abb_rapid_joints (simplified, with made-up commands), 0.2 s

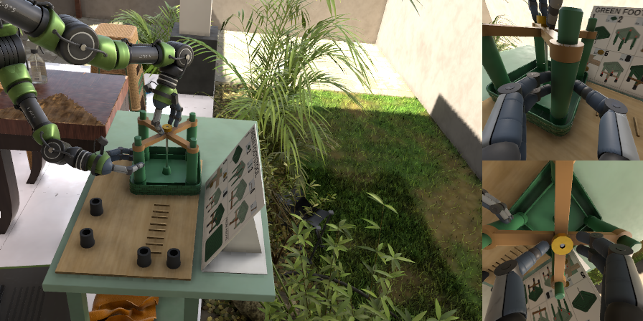R joints -35 46 33 -9 -112 -16, 569 103 201, 7 8 -99, 65 75 11, 41, tips 0 -30 145, 12 29 146, -12 29 146. L joints -52 -5 60 -128 -40 -124, 473 24 121, 93 32 -17, 32 -95 0, 28, tips 0 23 144, 12 -23 146, -12 -23 146. Torso joints 826. Base. Camera 512 -1179 950, 20 81 -56, 98 -17 10
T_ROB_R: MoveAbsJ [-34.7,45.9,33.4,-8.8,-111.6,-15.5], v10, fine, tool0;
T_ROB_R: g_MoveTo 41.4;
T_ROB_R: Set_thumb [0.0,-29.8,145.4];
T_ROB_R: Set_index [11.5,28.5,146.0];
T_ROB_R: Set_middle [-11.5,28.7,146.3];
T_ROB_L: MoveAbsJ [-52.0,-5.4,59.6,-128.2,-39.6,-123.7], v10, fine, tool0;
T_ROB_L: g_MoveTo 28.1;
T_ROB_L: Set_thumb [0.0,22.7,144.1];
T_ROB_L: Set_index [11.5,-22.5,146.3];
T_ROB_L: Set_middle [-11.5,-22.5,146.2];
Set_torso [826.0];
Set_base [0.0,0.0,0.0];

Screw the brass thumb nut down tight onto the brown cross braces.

T_ROB_R: MoveAbsJ [-34.7,44.9,35.3,-8.9,-112.6,-15.7], v40, fine, tool0;
T_ROB_R: g_MoveTo 41.6;
T_ROB_R: Set_thumb [0.0,-30.0,145.3];
T_ROB_R: Set_index [11.5,28.7,145.9];
T_ROB_R: Set_middle [-11.5,28.2,146.2];
T_ROB_L: MoveAbsJ [-52.2,-5.5,59.7,-128.0,-39.7,-123.9], v10, fine, tool0;
T_ROB_L: g_MoveTo 13.5;
T_ROB_L: Set_thumb [0.0,-5.3,132.0];
T_ROB_L: Set_index [11.5,2.4,136.3];
T_ROB_L: Set_middle [-11.5,1.4,136.2];
Set_base [-0.1,0.1,0.0];
